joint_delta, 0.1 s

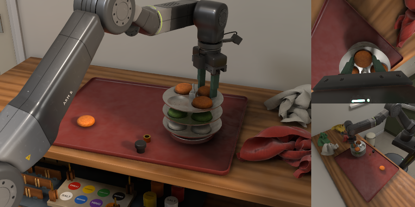R joints -66 62 34 0 84 26, 407 624 143, -1 0 -100, 64 -77 0, 53. Torso joints 474. Base. Camera 502 -521 702, -19 86 -47, 98 21 -1

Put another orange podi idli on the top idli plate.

R501500500500499499510 B500500500
